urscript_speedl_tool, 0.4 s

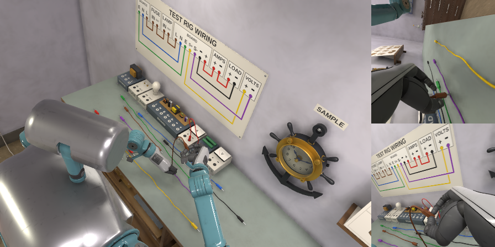R 120 882 682, -55 50 67, 75 -5 66, 1, tips 18 34 106, 19 56 108, 6 45 64. L 82 1089 724, 54 78 31, -65 15 75, 12, tips 15 -28 125, 15 -66 125, 6 -43 75. Base. Camera 1136, 10 73 67, 99 -13 0

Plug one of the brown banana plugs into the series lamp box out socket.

speedl(in_tool([0.000, 0.000, 0.000, 0.00, 0.00, 0.00]), a=5) # right
rq_move(255) # right
set_thumb([0.000, 0.000, 0.000]) # right
set_index([0.000, 0.000, 0.000]) # right
set_middle([0.000, 0.000, 0.000]) # right
speedl(in_tool([-0.001, 0.000, 0.012, 0.00, 0.00, 0.00]), a=5) # left
rq_move(222) # left
set_thumb([0.000, 0.000, 0.000]) # left
set_index([0.000, 0.000, 0.000]) # left
set_middle([0.000, 0.000, 0.000]) # left
set_base([0.000, 0.000, 0.000])
